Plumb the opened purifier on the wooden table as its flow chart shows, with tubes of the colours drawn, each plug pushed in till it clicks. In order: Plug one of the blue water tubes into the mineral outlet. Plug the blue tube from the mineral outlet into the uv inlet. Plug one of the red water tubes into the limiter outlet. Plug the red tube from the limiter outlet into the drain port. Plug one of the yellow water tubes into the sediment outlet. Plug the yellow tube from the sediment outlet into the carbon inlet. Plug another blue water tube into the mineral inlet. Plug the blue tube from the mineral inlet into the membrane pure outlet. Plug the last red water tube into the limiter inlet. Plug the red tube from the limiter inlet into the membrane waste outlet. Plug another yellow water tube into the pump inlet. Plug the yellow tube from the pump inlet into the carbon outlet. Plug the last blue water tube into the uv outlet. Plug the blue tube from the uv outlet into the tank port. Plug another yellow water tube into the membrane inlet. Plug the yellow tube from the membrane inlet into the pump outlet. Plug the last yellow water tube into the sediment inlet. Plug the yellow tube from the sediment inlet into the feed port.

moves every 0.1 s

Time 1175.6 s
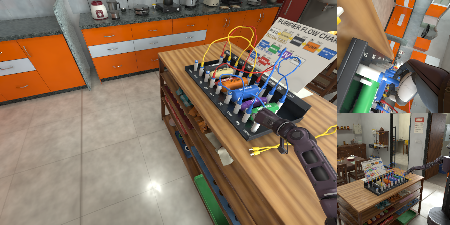C546 R600624366541545580413494548003t514527590i515548591m506538552r492536547l482535543e593598256 E510546

R499507498
R500508498t503521488i504480487
R500508498
R501509498
R502510499
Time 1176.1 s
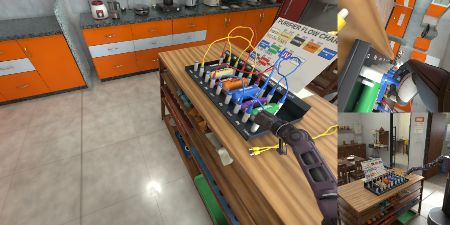C546 R601625366541544580413494548002t513528590i515548592m506538552r492536547l482535543e593600257 E510546

R502510499
R502510499
R501508499
hold
R500508499
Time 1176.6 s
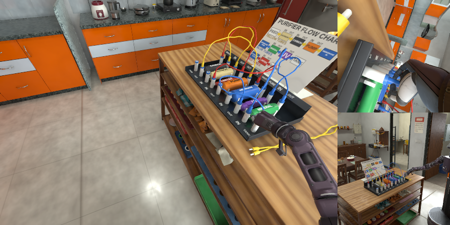C546 R601627367541544580413493548002t512528590i515548592m506538552r492536547l482535543e592600257 E510546

hold
hold
R500504499
R499501499
R499499499
R499497499t503515492i503483490
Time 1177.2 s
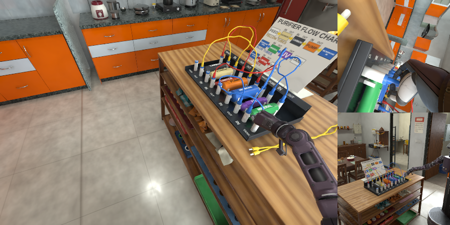C546 R600626366541545579413494548002t513528590i516548592m506538552r492536547l482535543e592600256 E510546

Rt501506497i501494497
Rt499499500i500501500
Rt499497500i500503500
Rt499495500i500504500
Rt499490500i498511499m500499504r500499503l500500502
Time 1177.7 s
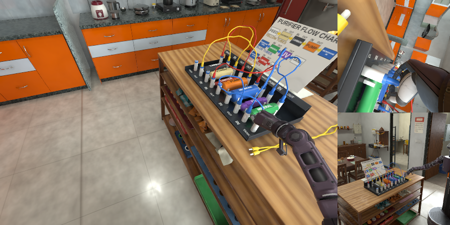C546 R600626366541545579413494548009t513524591i516552593m506538552r492536547l482535543e592599256 E510546

Rt500494500i498511498m500498506l500499503
Rt501497500i499507499m500499507r500498506l500498505
Ri500501500m500500506r500499503l500499503
Rt501501500l500500503
R498500499i500498500m500500503r500500502l501500501
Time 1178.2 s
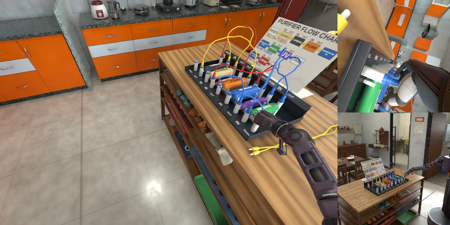C546 R600626366541545579413494548017t514519591i514560592m506537561r492534552l482533548e592599256 E510546

R497498497l501500501
R495496493l500500501e508496492
R492493486r500500502l500500501
R488490481l500500501
R487484479499500501500
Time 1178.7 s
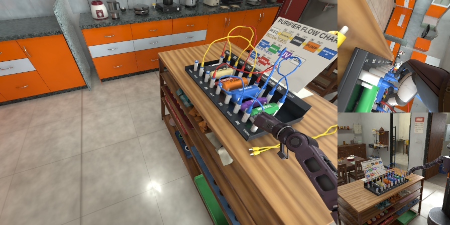C546 R597623360541545579413494548015t514520591i514559591m506537562r492534555l482533549e597597250 E510546

R487477479498500503500
R488467481496501505500
R489458483495502507500
R490454485494502508500
R491455487494502509500
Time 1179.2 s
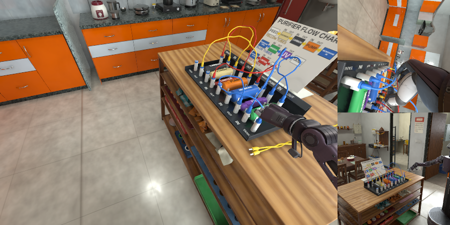C546 R592604351538555574415489552015t514520591i514559591m506537562r492534555l482533550e603592243 E510546

R494465491495501507500
R496477494497501504500
R497489497
R498496499500500501500
hold
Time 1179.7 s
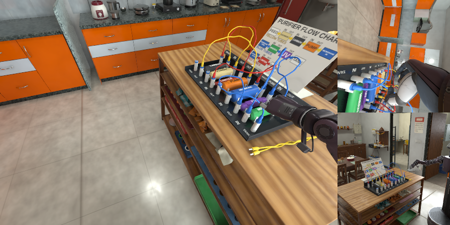C546 R591596349535560572416486553015t514520591i514559591m506537562r492534555l482533550e606587243 E510546

hold
R499501499499500501500
R498503498497501503500
R497506496495502506500
R497509495493503509500
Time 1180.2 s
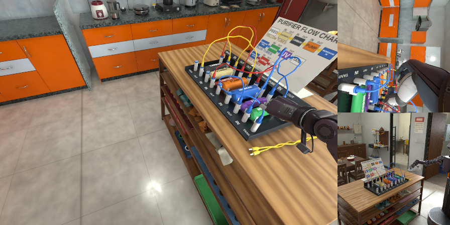C546 R590598347533566568418484555015t514520591i514559591m506537562r492534555l482533550e605587243 E510546

R497512494490505511500
R496513493489506513500
R496514492489506513500e497505500
R496514491489506513500
R497515491488507513500
